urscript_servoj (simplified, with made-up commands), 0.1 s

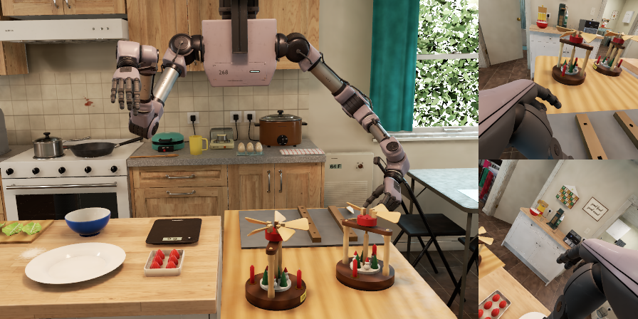R joints 26 24 125 29 -95 8, 549 -320 1351, 25 4 -97, 95 17 26, 96, tips 15 -12 123, 26 105 124, 5 106 125, -16 106 122, -40 102 103. L joints -15 47 75 110 -42 -27, 353 453 956, 4 -66 -75, -99 -12 5, 57, tips 15 3 125, 25 -95 126, 5 -43 74, -11 -40 66, -27 -37 59. Torso joints 787. Base. Camera 1889 -34 1485, -98 1 -21, 2 100 -2
right: servoj([0.4594, 0.4182, 2.1829, 0.5118, -1.6663, 0.1460])
right: rq_move(0)
right: set_thumb([0.015, -0.012, 0.123])
right: set_index([0.026, 0.105, 0.124])
right: set_middle([0.005, 0.106, 0.125])
right: set_ring([-0.016, 0.106, 0.122])
right: set_little([-0.040, 0.102, 0.103])
left: servoj([-0.2679, 0.8181, 1.3130, 1.9159, -0.7347, -0.4712])
left: rq_move(104)
left: set_thumb([0.015, 0.003, 0.125])
left: set_index([0.025, -0.095, 0.126])
left: set_middle([0.005, -0.043, 0.074])
left: set_ring([-0.011, -0.040, 0.066])
left: set_little([-0.027, -0.037, 0.059])
set_torso([0.787])
set_base([0.000, 0.000, 0.0000])

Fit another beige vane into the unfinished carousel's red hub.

right: servoj([0.4595, 0.4169, 2.1831, 0.5098, -1.6666, 0.1448])
left: servoj([-0.3908, 0.8341, 1.2881, 2.1720, -0.7046, -0.7595])
left: set_thumb([0.015, 0.003, 0.124])
left: set_middle([0.005, -0.043, 0.073])
left: set_ring([-0.011, -0.040, 0.065])
set_base([0.000, 0.000, 0.0001])
